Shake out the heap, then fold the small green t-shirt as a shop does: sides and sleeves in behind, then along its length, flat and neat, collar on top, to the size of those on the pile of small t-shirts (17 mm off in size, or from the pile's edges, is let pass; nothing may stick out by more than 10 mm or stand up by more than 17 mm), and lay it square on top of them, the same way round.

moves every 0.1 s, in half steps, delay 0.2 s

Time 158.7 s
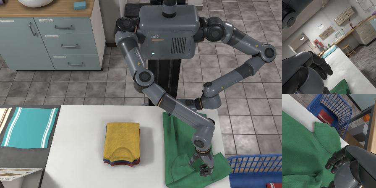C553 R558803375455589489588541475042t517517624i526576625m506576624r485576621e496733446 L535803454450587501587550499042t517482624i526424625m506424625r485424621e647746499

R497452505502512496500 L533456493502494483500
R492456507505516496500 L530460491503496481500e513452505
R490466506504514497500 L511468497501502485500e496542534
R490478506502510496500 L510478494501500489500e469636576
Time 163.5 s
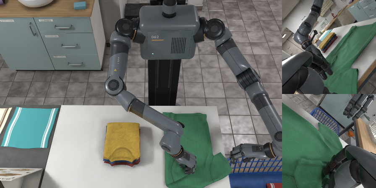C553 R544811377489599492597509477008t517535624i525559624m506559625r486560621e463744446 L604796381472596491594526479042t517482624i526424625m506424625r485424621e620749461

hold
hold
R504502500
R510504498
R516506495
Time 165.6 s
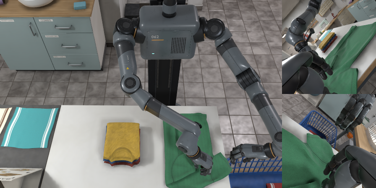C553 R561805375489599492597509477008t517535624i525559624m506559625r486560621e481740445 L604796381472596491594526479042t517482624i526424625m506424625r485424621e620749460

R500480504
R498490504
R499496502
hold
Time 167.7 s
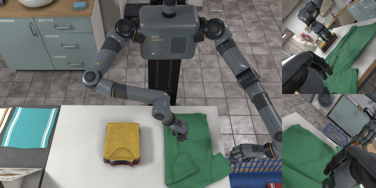C553 R535793413491599495599509489008t517535624i525559624m506559625r486560621e434739455 L604796381472596491594526479042t517482624i526424625m506424625r485424621e620749461

R471514589504496500500
R473522590504494500500
R477528585504494500500
R481532578504494500500e473506533
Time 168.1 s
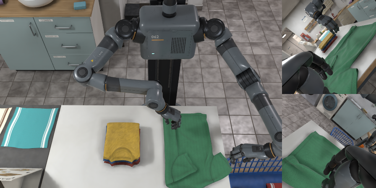C553 R528795431491600497599509492008t517535624i525559624m506559625r486560621e424740463 L604796381472596491594526479042t517482624i526424625m506424625r485424621e620749461

R487532559504494500500
R493532539504494500500
R501536523
R511536513
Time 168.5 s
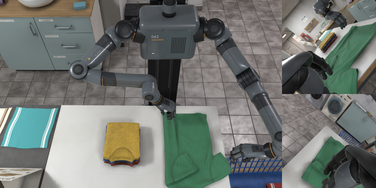C553 R524801448491600499600509497008t517535624i525559624m506559625r486560621e418742470 L604795381472596491594526479042t517482624i526424625m506424625r485424621e620749460

R515534506
R515530501
R509518500
hold
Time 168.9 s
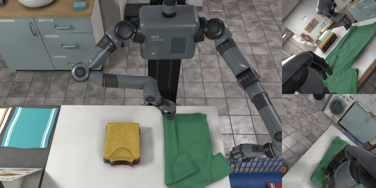C553 R525809451491600500600509499008t517535624i525559624m506559625r486560621e420747471 L604796381472596491594526479042t517482624i526424625m506424625r485424621e620749461

R499500502
hold
R500500500
R507500499
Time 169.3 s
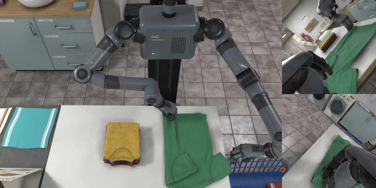C553 R527811451491600500600509499008t517535624i525559624m506559625r486560621e421748471 L604796381472596491594526479042t517482624i526424625m506424625r485424621e620749461

R514502499
R521502500
R528502499
R534502500
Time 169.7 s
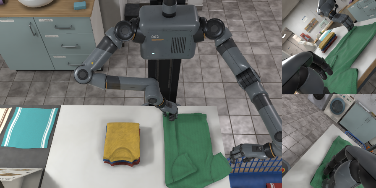C553 R528812451491600500600509499008t517535624i525559624m506559625r486560621e422749471 L604796381472596491594526479042t517482624i526424625m506424625r485424621e620749461

R536502501
R534500500
R532498499
R528494499
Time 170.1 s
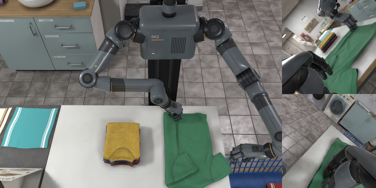C553 R535812451491600500600509499008t517535624i525559624m506559625r486560621e428753467 L604796381472596491594526479042t517482624i526424625m506424625r485424621e620749461

R524488502
R520480501
R519474503
R512476502
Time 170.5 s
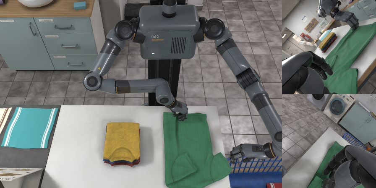C553 R541811451491600500600509499008t517535624i525559624m506559625r486560621e433755464 L604796381472596491594526479042t517482624i526424625m506424625r485424621e620749461

R509480500
R504488500
hold
hold
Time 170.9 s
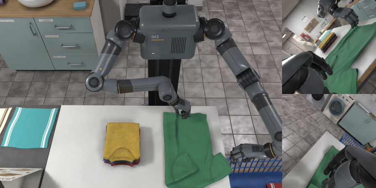C553 R544806451491600500600509499008t517535624i525559624m506559625r486560621e436754462 L604796381472596491594526479042t517482624i526424625m506424625r485424621e620749461

R515486501t500498500i500502500m500502500r500502500
R533474502t500492500i501508500m500508500r499508500
R552468500t500489500i501511500m500511500r499510500
R565468501r499509500
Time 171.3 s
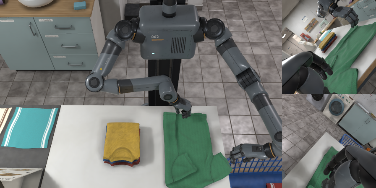C553 R546804451491600500600509499009t517534624i525560624m506560625r486560621e437754461 L604796381472596491594526479042t517482624i526424625m506424625r485424621e620749461

R572478502499500497500
R572490502498500495500
R573498503498500490500
R573500503499500488500
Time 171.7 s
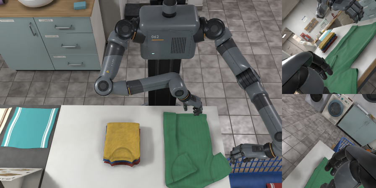C553 R559798452492600501600508499030t517524624i526570624m506570625r485570621e449755455 L604796381472596491594526479042t517482624i526424625m506424625r485424621e620749461

R562500503500500491500
R546500502499500493500
R524500502
hold
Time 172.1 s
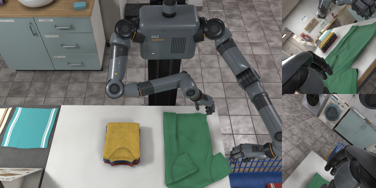C553 R574798452498600501600502499031t517523624i526571624m506571625r485571621e462757454 L604796381472596491594526479042t517482624i526424625m506424625r485424621e620749461

hold
R500500500
hold
Rt500505500i500496500m500495500r500495500 Lt500505500i500495500m500495500r500495500
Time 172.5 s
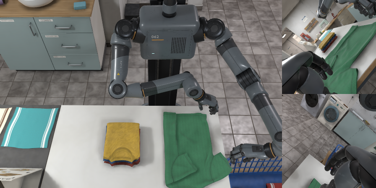C553 R578798453500600500600500499031t517523624i526571624m506571625r485571621e464758454 L604796381472596491594526479042t517482624i526424625m506424625r485424621e620749461

R500502500 L500500500501498503500t500510500i501491500m500490500r499491500
R500502500i500496500 L500500500t500509500
R501504498t501505499i500499500m500499500 L500500500500496504500
R503504499t500500499i500499500m500499500 L500500500499494506500r500498500
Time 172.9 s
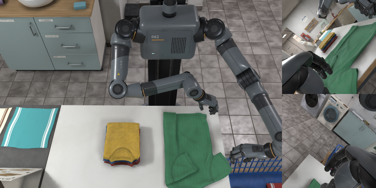C553 R578798453500600500600500499025t517526624i525568624m506567625r486567621e464758454 L604796381471595491594526479050t517486624i527420625m506420625r484420621e620749461

R503504499i500499500 L502502501499494506500
R502506501t500498500 L502502501499494506500
R502508501499500502500 L501502498499494506500
R503508499 L501502498498492508500
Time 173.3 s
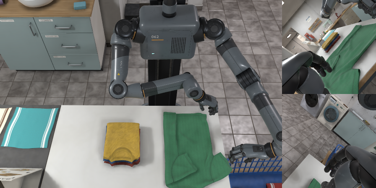C553 R578799452500600500600500499021t517529623i525566624m506566625r486566621e465758454 L604796381468594490594530483060t517492624i527415625m506415625r484415621e620750462

R504508497 L500504500497492510500
R503508499 L502504501498492508500
R503508499 L500506500500490509500
R503510499 L500508500499490511500
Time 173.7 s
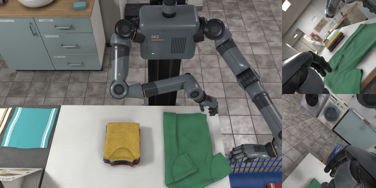C553 R579801452499600500600501499021t517528623i525566624m506565625r486566621e466758454 L604796381463592487593535487061t517492624i527415625m506415625r484415621e621752463

R503510499501500503500 L500508500499492511500
R501510498 L503508499499490511500
R503510499 L502510501497490510500
R502510501 L500510500497490510500
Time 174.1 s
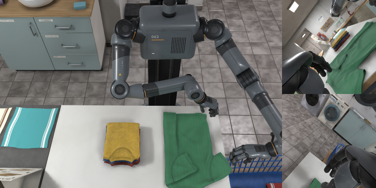C553 R580803452498600500600502499021t517528623i525566624m506565625r486566621e467759454 L604798380458589483591542494061t517492624i527415625m506415625r484415621e622754466

R502508501 L500510500499490511500
R502508501 L500512500499492511500
R501510498499500502500 L502514501497492510500
R501510498 L502514501497490510500
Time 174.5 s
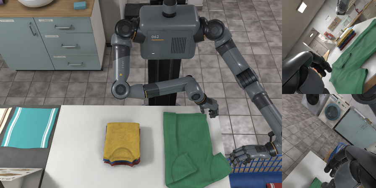C553 R580805452498600500600502499021t517528623i525566624m506565625r486566621e467760455 L604800380452585479587549500061t517492624i527415625m506415625r484415621e622757468

R500510500 L500512500499490511500
R499510502 L500514500499490511500
R500510500 L500516500499490511500
R500510500 L500516500499490511500
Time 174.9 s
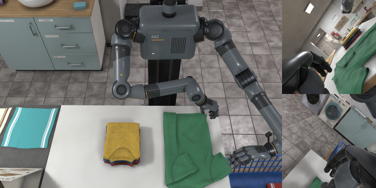C553 R580807451497600500600503499021t517528623i525566624m506565625r486566621e468760455 L605803380447581474583556505061t517492624i527415625m506415625r484415621e622759470

R500510500 L502516501497490510500
R500510500 L501518503498490508500
R500508500 L499518502500492509500
R499508502 L499524502498494508500
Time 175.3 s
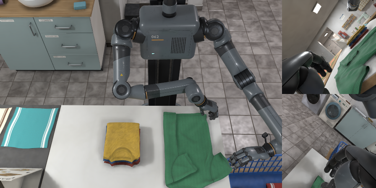C553 R580810451497600500600503499021t517528623i525566624m506565625r486566621e468761456 L605806380443576469578562511061t517492624i527415625m506415625r484415621e621762472

R499510502 L498532499
R500510500 L496540498
R500510500 L496544498
R498510499 L496538500
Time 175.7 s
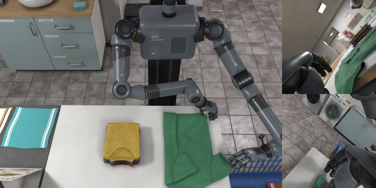C553 R580812452497600500600503499021t517528623i525566624m506565625r486566621e468762456 L604812380441573465574566513061t517492624i527415625m506415625r484415621e619763471

R500508500 L493524501
R500506500 L489514499
R499506502 L485508499
R499506502 L479504498
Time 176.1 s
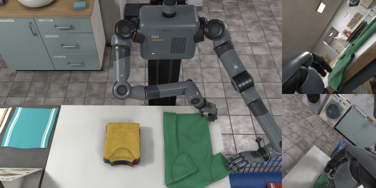C553 R580814451497600500600503499021t517528623i525566624m506565625r486566621e468762457 L603819380441573465574566513061t517492624i527415625m506414625r484415621e616757464

R500504500 L476504498
R500504500 L479500498
R500504500 L480500499
L485500499
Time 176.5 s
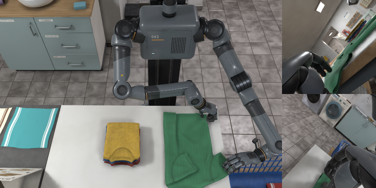C553 R580815451497600500600503499021t517528623i525566624m506565625r486566621e468763457 L599821379441573466574566513061t517492624i527415625m506414625r484415621e615761466

hold
hold
hold
hold
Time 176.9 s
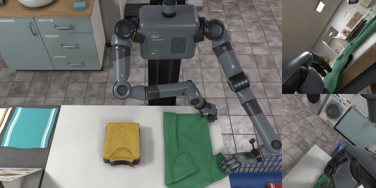C553 R580815451497600500600503499021t517528623i525565624m506565625r486566621e468763457 L596821379441573466574566513061t517492624i527415625m506414625r484415621e614764468

R496502500t500504500i500496500m500495500r500495500 L502494501t500495500i500504500m500505500r500505500
R493502501 L504488502
R493502501t500504500m500495500r500495500 L505488503t500495500i500505500m500505500r500505500
R493502501t500504500i500496500m500495500r500494500 L504490500t500496500i500505500m500506500r500505500
R491502500i500496500m500495500r500495500 L504492500t500496500i500505500m500506500r500505500
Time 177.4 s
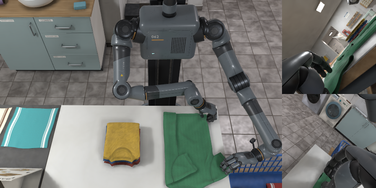C553 R580815451497600500600503499016t517530623i525563624m506562625r486563621e468763457 L596820379441573466574566513055t517489624i527418625m506418625r484418621e614764469

R491502500t500503500i500496500m500495499r501494500 L504492502t500496500i500505500m500506500r500505500
Rt500503500i500496500m500494499r501494500 L505492503t500496500i500505500m500506500r500505500
Rt500503500i500496500m500495500r501494500 L505494503t500496500i499506500m500506500r500505500
Rt500503500i500495500m500495500r501494500 L504494500t500496500i499506500m500506500r500505500e510496503
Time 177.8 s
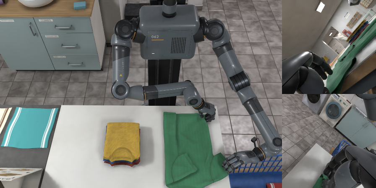C553 R578815452497600500600503499007t517534623i525558624m506556625r487557621e466763457 L597818379441573466574566513044t517484624i526424625m506425625r485424621e615765471

Rt500504500i500495500m500495500r500495499 L504494500t500496500i499506500m500506500r500505500
Rt500504500i500495500m500495500 L504494500t500495500i499506500m500506500r500505500
Rt500505500i499494499 L504494502t500495500i499506500m500506500r500505500
Rt500503499i500496499m500498499r500499500 L505494503t500495500i499506500m500506500r500505500
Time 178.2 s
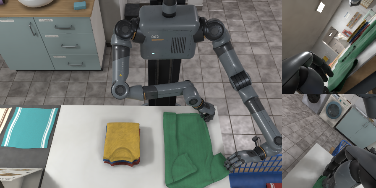C553 R578815452497600500600503499000t517536624i524554625m506551625r487549621e466763457 L599816380441573465574566513032t517480624i526431625m506432625r485430621e617765472

Rt502518494i499489496m500493497 L505496503t500495500i499506500m500506500r500505500
Rt504532486i498481492m500489494 L504498502t500495500i499506500m500506500r500505500
Rt506541479i498476488m500486492 L504498500t500495500i499506500m500506500r500505500
L504498500t500495500i499507500m500506500r500505500
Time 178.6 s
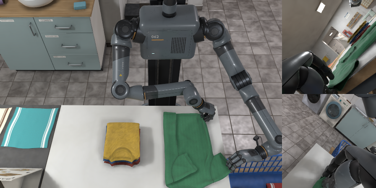C553 R578815452497600500600503499000t517536624i524552625m506550626r487548621e466763457 L600815380441573465574566513020t517474624i525438625m506439625r486436621e618765473

Ri498476488m500486492 L504500500t500494500i499507500m500506500r500505500
Lt500494500i499507499m500506499r500505500
Lt500494499i499507498m500507499r500505500
Lt500494500r500505500
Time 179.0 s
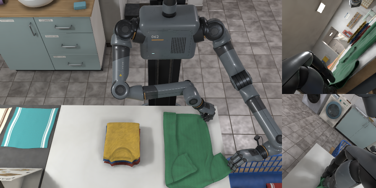C553 R578815452497600500600503499000t515538624i524550625m506551626r487548621e466763457 L601815380441573465574566513006t517468624i524445626m506446625r486442621e618765472

Rt508539479 L500500500t500494500r500505500
Lt501492498i500504499m500502499r501506500
Lt503476491i499514495m500508496
Lt505464482i498522490m500512494
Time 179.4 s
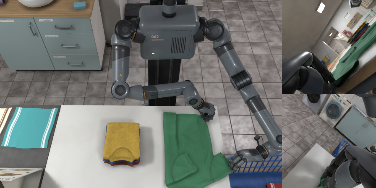C553 R578815452497600500600503499000t515538624i524550625m506550626r487548621e466763457 L601815380441573465574566513000t517465625i524449625m506451625r487448621e618765472

Lt506461479i498525488m500513493
Lt506460479
Li498524488
hold
Lt507460479
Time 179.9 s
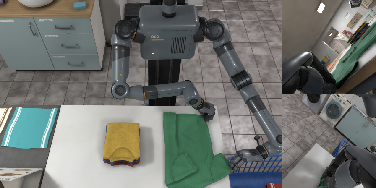C553 R578815452497600500600503499000t515538624i524550625m506551626r487548621e466763457 L601815381441573466574566513000t516463624i524451624m506453625r487452621e618765472

R501502498502500501500
hold
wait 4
R497500501 L497494501502500496500
R496496500499500497500 L494486499501502494500
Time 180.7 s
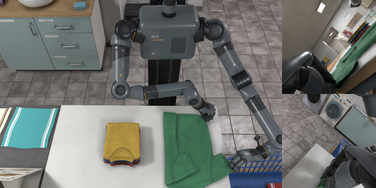C553 R578815452497600500600503499000t515538624i524550625m506551626r487548621e466763457 L601815380441573465574566513000t515464624i524452624m506453625r487452621e618765472

R496492500500500496500 L491480500499502493500
R496490500500500496500 L488474501500502491500
R493490501500500496500 L485474503501502489500
R493488501499500493500 L479472500499504488500
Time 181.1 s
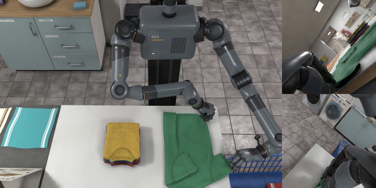C553 R578814452498600500600502499000t515539624i524549625m506551626r487548621e465763457 L600812380443575466576563513000t515464624i524451624m506453625r487452621e619766475

R491486500499500493500 L475470500500504487500
R488488501499500493500 L473468499501504485500
R487486502500500491500 L468468501502504483500
R486486501500500491500 L465466502500506482500
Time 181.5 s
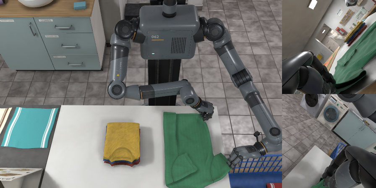C553 R576812451503600500600497499000t514539624i524549624m506551626r487548621e461763458 L596806380450580468582556511000t515463624i524451624m506453625r487452621e621768479

R484486500500500491500 L461466502500506482500
R482488500500500491500e470494505 L457468500501504480500
R482488500500500491500 L455470499501504480500
R481488501500500491500 L453474500501506480500
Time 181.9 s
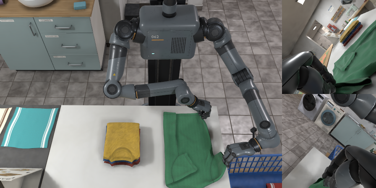C553 R573808452509600500600491499000t514539624i524549624m506551626r487548621e456763460 L589799381460587470589544508000t515463624i524452624m506452625r487452621e622767480

R481490501500500491500 L450476500501506480500
R481492501500500491500 L450480500499506481500
R481494501501500489500t508538479 L448484500499506481500
R479494500500500491500m500485491 L447488501501504480500
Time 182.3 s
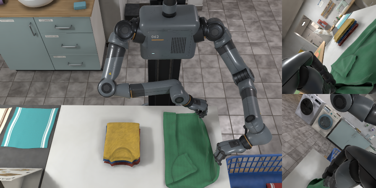C553 R569806452516599499599484499000t514539624i524549624m506551626r487548621e449762461 L579794380473592473595530505000t515463624i524452624m506452625r487452621e622766478

R479496500500500491500 L445490500501504480500
R479498500500500491500 L447494501501506480500t507460479
R479500500500500491500 L448498500501506480500
R479502500501500489500 L448502500501506480500
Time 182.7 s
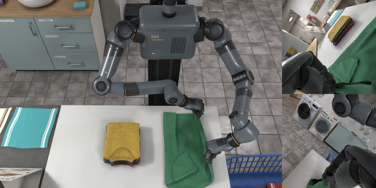C553 R565805452523597499597477499000t514540623i524549624m506551627r487547621e442762465 L568791380486595474599515502000t515463624i524452624m506452625r487452621e620764474

R479502500501500489500 L448506500499504481500
R479502500500500491500 L450510500499504481500
R481506501500500491500 L450512500501506480500
R481508501500500491500 L452516501501506480500
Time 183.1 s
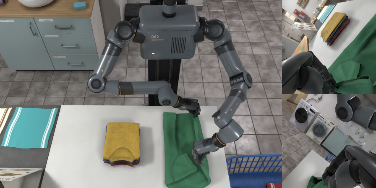C553 R561805452531595500595469499000t514540623i524548624m506552627r487547621e436762468 L557791380499597475600501498000t515463624i524452624m506452625r487452621e616762467

R481508501500500491500 L454520501501504480500
R483510502500500491500 L456522502501504480500
R486510501501500489500 L459524501500506479500
R487512500500500491500 L462526500500506482500
